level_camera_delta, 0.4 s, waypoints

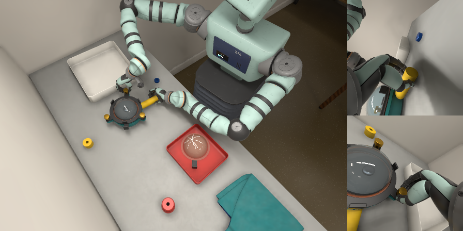R -232 891 631, 1 100 -1, -100 1 -2, 19, tips 14 24 104, 17 55 105, 3 55 105. L -94 956 622, -54 84 -1, 56 35 -75, 25, tips 11 -20 104, 17 -58 105, 2 -58 105. Base. Camera 979, 1 88 48, 100 -1 0

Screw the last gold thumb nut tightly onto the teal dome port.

R498500500501531501485t500515495i499490497m500495498 L500500500500499500485t510449464i501539477m502524488 B500500500
